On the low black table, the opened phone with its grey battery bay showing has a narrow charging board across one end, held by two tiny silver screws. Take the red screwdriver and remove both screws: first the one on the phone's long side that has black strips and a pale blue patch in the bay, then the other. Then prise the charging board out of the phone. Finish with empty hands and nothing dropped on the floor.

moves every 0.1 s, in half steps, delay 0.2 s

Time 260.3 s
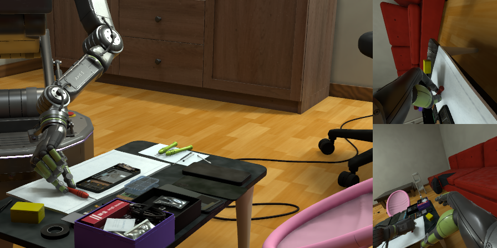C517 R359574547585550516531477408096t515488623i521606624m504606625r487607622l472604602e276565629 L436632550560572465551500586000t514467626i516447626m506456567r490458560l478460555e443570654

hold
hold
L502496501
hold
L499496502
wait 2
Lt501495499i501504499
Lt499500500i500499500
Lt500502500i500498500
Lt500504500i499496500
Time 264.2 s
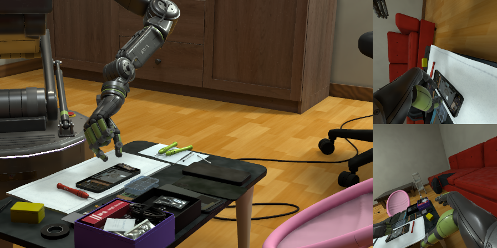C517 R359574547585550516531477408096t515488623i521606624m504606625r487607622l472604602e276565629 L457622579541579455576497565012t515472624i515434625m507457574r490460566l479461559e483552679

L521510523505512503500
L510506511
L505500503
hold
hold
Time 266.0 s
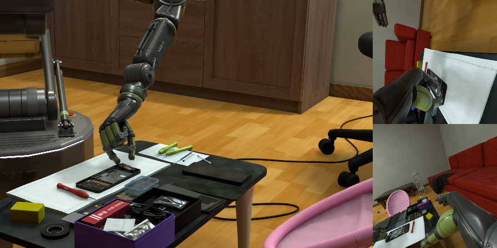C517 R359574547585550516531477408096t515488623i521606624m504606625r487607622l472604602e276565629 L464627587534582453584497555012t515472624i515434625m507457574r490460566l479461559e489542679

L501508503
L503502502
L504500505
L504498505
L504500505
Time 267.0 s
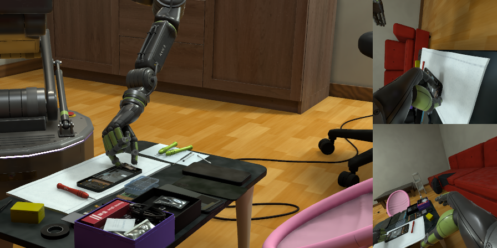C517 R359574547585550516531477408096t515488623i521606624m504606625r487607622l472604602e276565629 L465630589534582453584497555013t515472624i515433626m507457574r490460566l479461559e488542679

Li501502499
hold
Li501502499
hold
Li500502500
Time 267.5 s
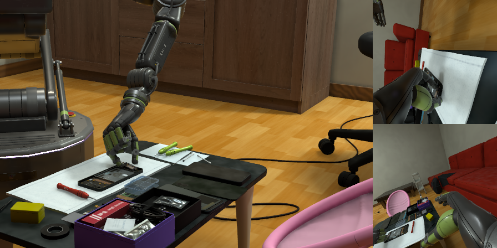C517 R359574547585550516531477408096t515488623i521606624m504606625r487607622l472604602e276565629 L466630590534582453584497555012t515472624i515434625m507456574r490460566l479461559e488542680

L500498500
L500496500
L502496501
L503496502i500501500
L502496504
L502498504
L502498504
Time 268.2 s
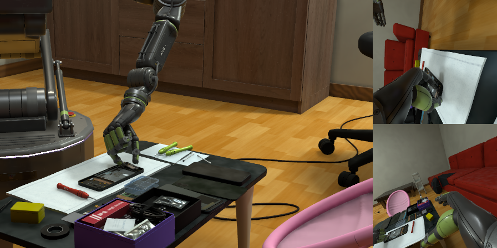C517 R359574547585550516531477408096t515488623i521606624m504606625r487607622l472604602e276565629 L466630590534582453584497555012t515472624i515435625m507456574r490460566l479461559e489542680

hold
Li500500499
L500498500
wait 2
L500496500i500500501
hold
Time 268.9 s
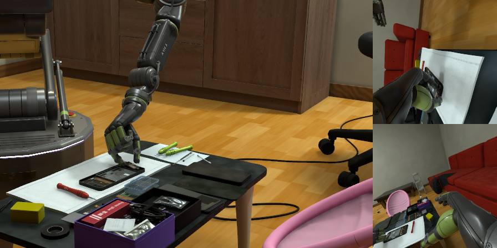C517 R359574547585550516531477408096t515488623i521606624m504606625r487607622l472604602e276565629 L467630590534582453584497555012t515472624i515435625m507456574r490460566l479461559e489541680

L501496503
L502496504
L504498505
L502498504
L502498501
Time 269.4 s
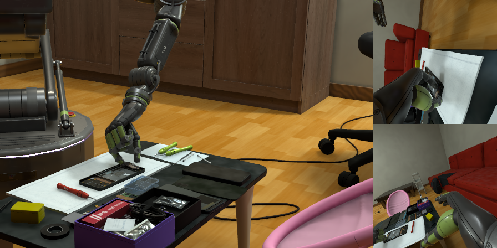C517 R359574547585550516531477408096t515488623i521606624m504606625r487607622l472604602e276565629 L467630591534582453584497555012t515472624i515434626m507456574r490460566l479461559e489541680

hold
hold
hold
L498494499
L497492498
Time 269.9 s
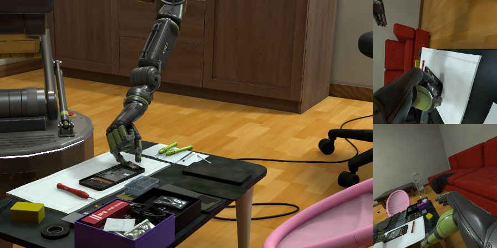C517 R359574547585550516531477408096t515488623i521606624m504606625r487607622l472604602e276565629 L467630591534582453584497555012t515472624i515434626m507456574r490460566l479461559e490540680

L496492500505502503500
L497496501507502507500
L497496498509502508500
L502498501510500506500e486434425
L509492496514498509500e476430421
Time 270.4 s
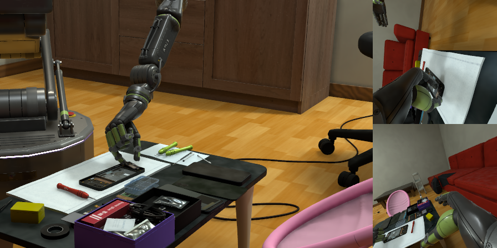C517 R359574547585550516531477408096t515488623i521606624m504606625r487607622l472604602e276565629 L466629591531584455584498554012t515472624i515435626m507456574r490460566l479461559e490535676

L510492499518498513500e471444430
L506492499519500514500e479468458
L503494499521502516500e486490477
L503498499523500517500e485498479
L501498498523500517500
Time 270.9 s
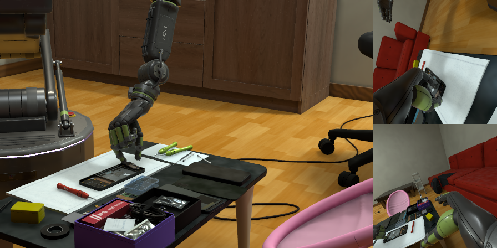C517 R359574547585550516531477408096t515488623i521606624m504606625r487607622l472604602e276565629 L467628590521592467585500553012t515472624i515435626m507456574r490460566l479461559e485520658

L501496498524500518500
L502496497524500515500
L503498499520500513500
L501498498514500511500
L501498498509500508500
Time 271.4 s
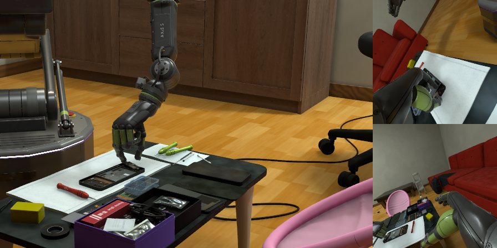C517 R359574547585550516531477408096t515488623i521606624m504606625r487607622l472604602e276565629 L467628590506599487585501552012t515472624i515435626m507456574r490460566l479461559e480522652

L500500500504500505500
L500498500502500501500
hold
hold
hold
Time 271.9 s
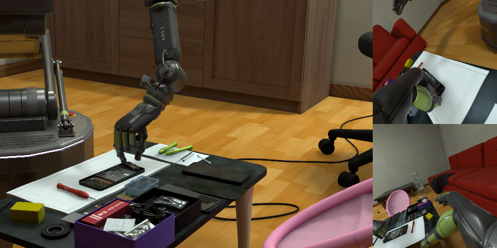C517 R359574547585550516531477408096t515488623i521606624m504606625r487607622l472604602e276565629 L467628591500600495585503552012t515472624i515435626m507456574r490460566l479461559e477525650

hold
hold
L502498501
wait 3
L497500505e506504509
L495504508e508508510
L496506507e505508508
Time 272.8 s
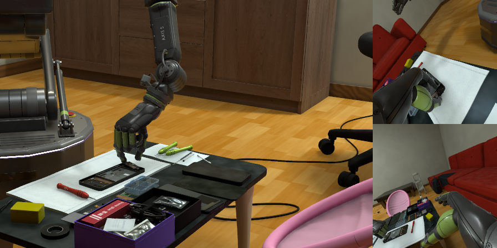C517 R359574547585550516531477408096t515488623i521606624m504606625r487607622l472604602e276565629 L467628591500600495585502552012t515472624i515435626m507456574r490460566l479461559e477525650

L497506505e503508507
L498504503e503508507
L499502502e503508507
hold
L500500500
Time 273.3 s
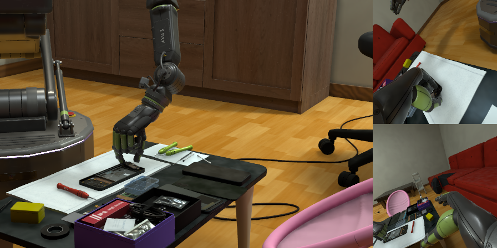C517 R359574547585550516531477408096t515488623i521606624m504606625r487607622l472604602e276565629 L466630592500600496585503552012t515472624i515435626m507456574r490460566l479461559e479527652

hold
hold
hold
hold
hold
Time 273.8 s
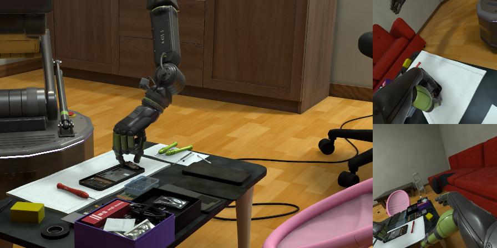C517 R359574547585550516531477408096t515488623i521606624m504606625r487607622l472604602e276565629 L466630592500600496585502552012t515472624i515435626m507456574r490460566l479461559e479527652

L498496499
hold
L498498499
hold
hold
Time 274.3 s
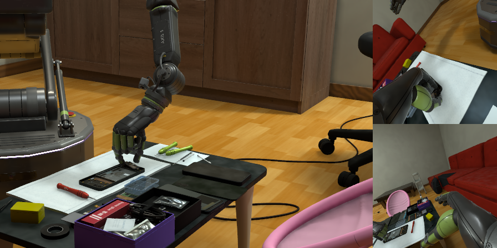C517 R359574547585550516531477408096t515488623i521606624m504606625r487607622l472604602e276565629 L466630592500600495585502552012t515472624i515435626m507456574r490460566l479461559e479527652

hold
Le505506508
L502500501
L503500502
L502498504
L504498505e507506511
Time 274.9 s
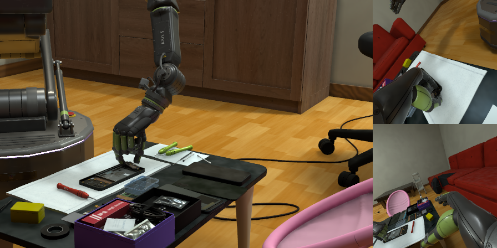C517 R359574547585550516531477408096t515488623i521606624m504606625r487607622l472604602e276565629 L466630592500600496585502552012t515472624i515435626m507456574r490460566l479461559e479528653

L505498503
hold
hold
hold
hold
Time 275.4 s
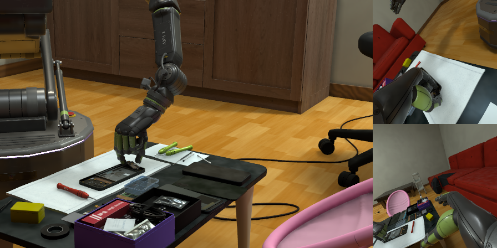C517 R359574547585550516531477408096t515488623i521606624m504606625r487607622l472604602e276565629 L467630592500600496585503552012t515472624i515434626m507456574r490460566l479461559e480529655

hold
L500498500498504503500
L501498498497508505500
L502500497497510505500e493524500
L502502497498510503500
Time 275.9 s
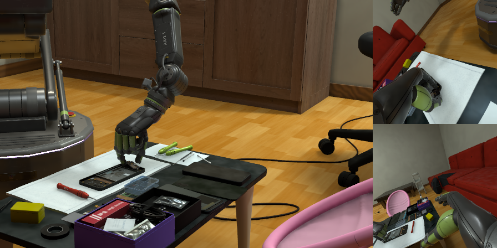C517 R359574547585550516531477408096t515488623i521606624m504606625r487607622l472604602e276565629 L467630592498600495586504550012t515472624i515434626m507456574r490460566l479461559e480530655

hold
hold
hold
L500498500t500495500i500506500
hold
Lt500495500i501506500
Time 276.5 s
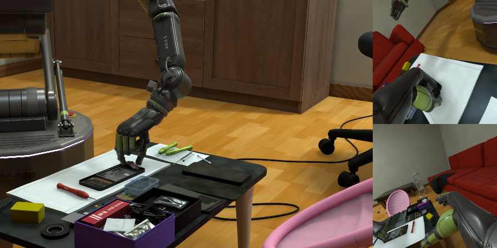C517 R359574547585550516531477408096t515488623i521606624m504606625r487607622l472604602e276565629 L468631592496600494589507546012t515472624i515434626m507456574r490460566l479461559e478534654

Lt500499499
Lt500495498i501506498m500500499r500500499l500500499
Lm500500497r500500497l500500498
Lt500494499i500506498l500500497
Lm500500497r500500497
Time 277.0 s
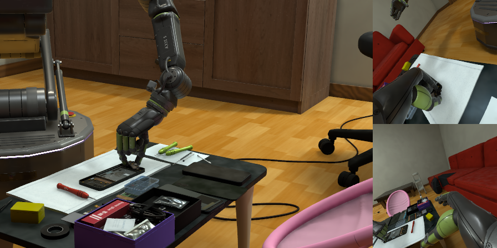C517 R359574547585550516531477408096t515488623i521606624m504606625r487607622l472604602e276565629 L468631591496600494589507546007t515469624i516439626m507456574r490460566l479461559e478534654

Lm500500497l500499498
Lt501494499r499499498
hold
hold
hold
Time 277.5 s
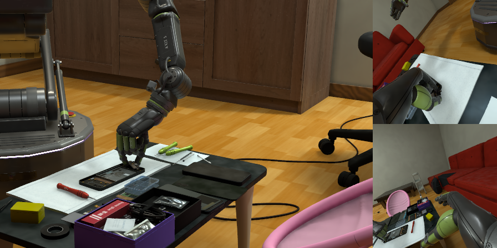C517 R359574547585550516531477408096t515488623i521606624m504606625r487607622l472604602e276565629 L468631591496600494589507546006t515469625i515440626m507456569r490460562l478460556e478534654

hold
hold
hold
hold
hold
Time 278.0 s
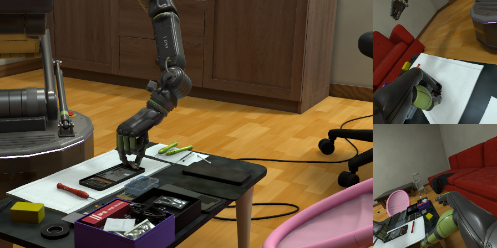C517 R359574547585550516531477408096t515488623i521606624m504606625r487607622l472604602e276565629 L468631591496600494589507546006t515469625i515440626m507456569r490459561l478460555e478534654

hold
hold
L500494500
L500492500e506502506
L500490500e508502510
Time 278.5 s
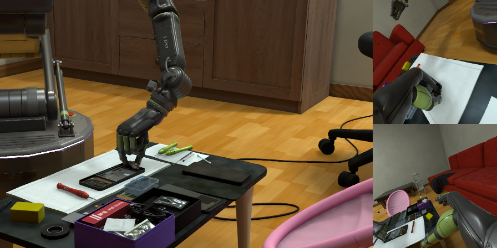C517 R359574547585550516531477408096t515488623i521606624m504606625r487607622l472604602e276565629 L468631591496600494589507546006t515469625i515440626m507456569r490459561l478460555e478534654

L499488502499500502500e508498510
L501484503
L502484501
L500490500
hold
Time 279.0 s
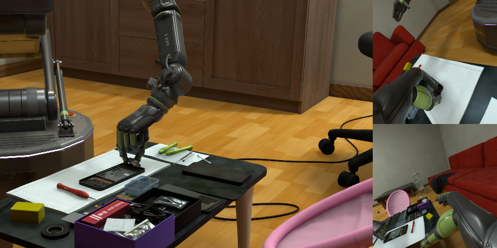C517 R359574547585550516531477408096t515488623i521606624m504606625r487607622l472604602e276565629 L468628592495600493589507546006t515469625i515440626m507456569r490459561l478460555e480533657

hold
L503496507
L506496513503500499500
L507496519
L506498520503500502500
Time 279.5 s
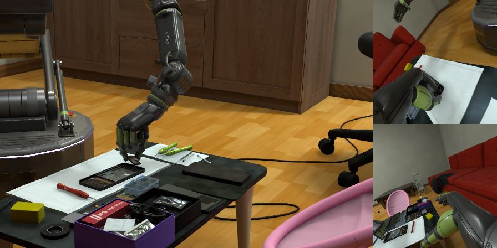C517 R359574547585550516531477408096t515488623i521606624m504606625r487607622l472604602e276565629 L468627592495600493589507546006t515469625i515440626m507456569r490459561l478460555e481532657

L509500523504500500500
L508504521504500500500
L507506519504500500500e504510512
L505510518504500500500
L504512512
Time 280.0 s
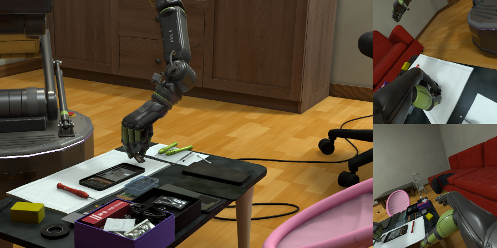C517 R359574547585550516531477408096t515488623i521606624m504606625r487607622l472604602e276565629 L470628597495600497589506546006t515469625i515440626m507456569r490459561l478460555e483531660

L501510506
L502506501500500500500
L500504500
hold
hold
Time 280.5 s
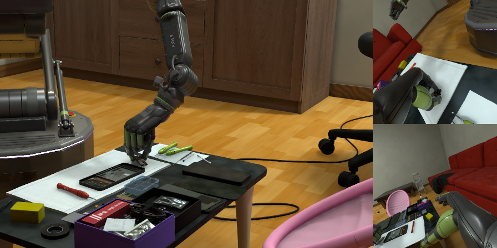C517 R359574547585550516531477408096t515488623i521606624m504606625r487607622l472604602e276564629 L471631600495600499589505546006t515469625i515440626m507456569r490459561l478460555e483534661

hold
hold
hold
hold
hold
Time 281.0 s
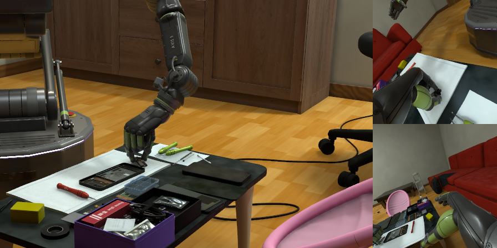C517 R359574547585550516531477408096t515488623i521606624m504606625r487607622l472604602e276564629 L471631600495600499589505546006t515469625i515440626m507456569r490459561l478460555e483534661

hold
L500500500
L500502500
hold
hold
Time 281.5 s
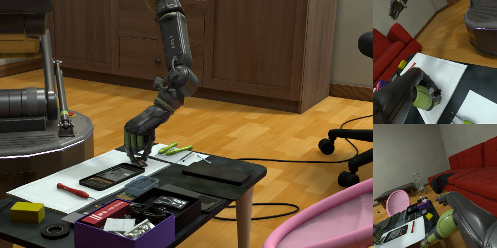C517 R359574547585550516531477408096t515488623i521606624m504606625r487607622l472604602e276564629 L471632600495600499589505546006t515469625i515440626m507456569r490459561l478460555e482534660

hold
hold
hold
Lt500495499
Lt500497499i501503499m500500501r500500501
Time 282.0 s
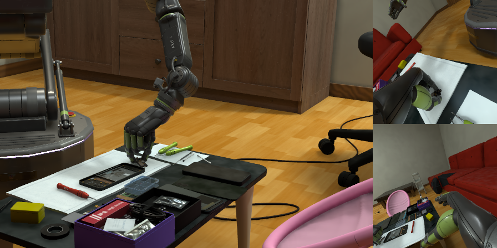C517 R359574547585550516531477408096t515488623i521606624m504606625r487607622l472604602e276564629 L471632600495600499589505546006t515469625i515440626m507456569r490459561l478460555e482535660

Lt500502500i500497500m500500502r500500502l501501503
Lt500505500i500493500
Lt500505500i499493500m500500502r500500502l501501503
Lt500505500i499494500m499500502r500500502l500500502
Lt500505500i500498500m499500502r500500502
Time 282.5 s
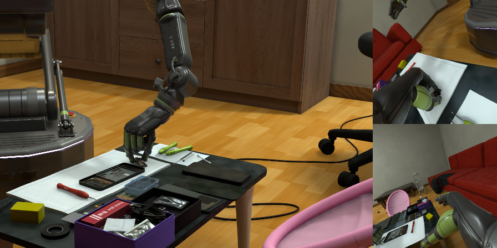C517 R359574547585550516531477408096t515488623i521606624m504606625r487607622l472604602e276564629 L471632600495600499589505546009t515470624i516437626m507456570r490459563l479460558e482535660

Lm500500502r500500502l500500501
Lm500500502
L499494502t500503500r500501501
L499488502
L501472503
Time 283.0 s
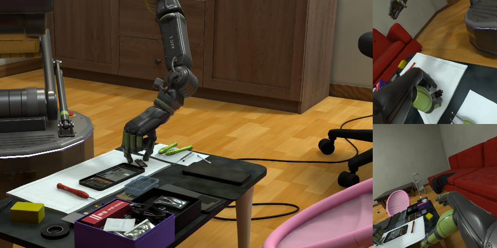C517 R359574547585550516531477408096t515488623i521606624m504606625r487607622l472604602e276564629 L471632600495600499589505546015t515474624i516432626m506456573r490459566l479461560e482535660

L498458503498500499500t500499501
L495448511490498494500t500498500
L488444523481496486500
L483444532474494481500e547446584
L477448537471494482500
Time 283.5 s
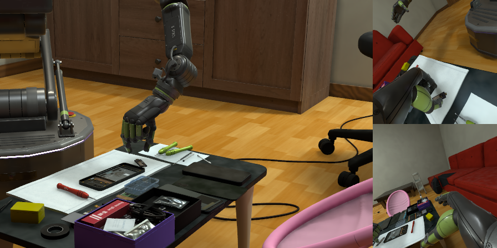C517 R359574547585550516531477408096t515488623i521606624m504606625r487607622l472604602e276564629 L471624601497600496589504546017t515475625i516432626m506456574r490460566l479461560e487526665

L474452541470496481500
L473458542471496482500
L476468534476496485500
L481478523480496490500
L484484521482498491500
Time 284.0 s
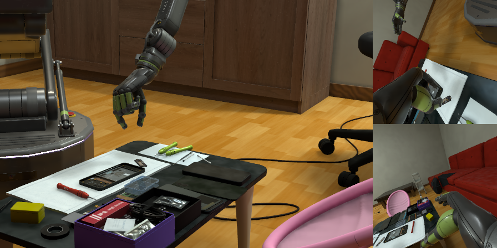C517 R359573547585550516531477408096t515488623i521606624m504606625r487607622l472604602e276565629 L466610610516594470586501550015t515474624i516432626m506456574r490460566l479461560e497513686

L487486525482496487500e507506538
L485488524477496483500
L486492526475494480500
L494494517480496483500
L498494503486498491500e500518523
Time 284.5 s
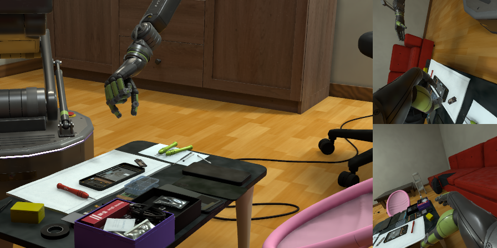C517 R359574547585550516531477408096t515488623i521606624m504606625r487607622l472604602e276565629 L462606615528584454585501553015t515474624i516432626m506456574r490460566l479461560e498512696

hold
hold
L498498499
hold
hold
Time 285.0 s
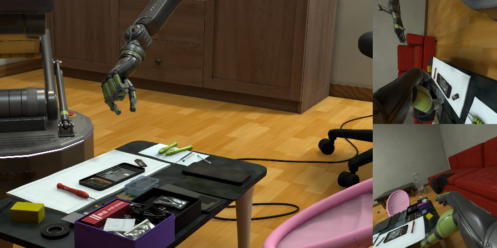C517 R359573547585550516531477408096t515488623i521606624m504606625r487607622l472604602e276565629 L462605617536576446583500555015t515474624i516432626m506456574r490460566l479461560e498517702

hold
L498500499
hold
hold
hold
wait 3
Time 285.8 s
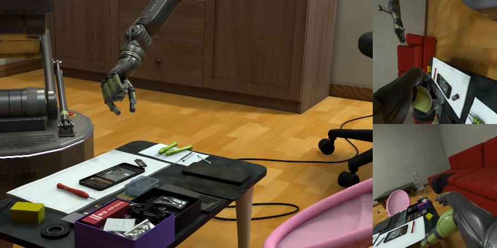C517 R359573547585550516531477408096t515488623i521606624m504606625r487607622l472604602e276565629 L461605617535576446583500555015t515474624i516432626m506456574r490460566l479461560e498517701

hold
hold
hold
hold
hold
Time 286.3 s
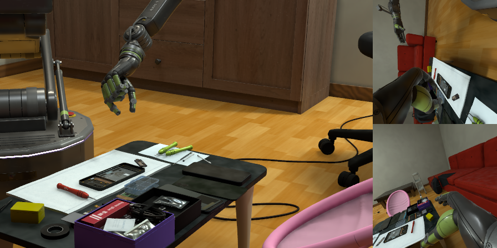C517 R359573547585550516531477408096t515488623i521606624m504606625r487607622l472604602e276565629 L461605617535576446583500555015t515474624i516432626m506456574r490460566l479461560e498517701

done
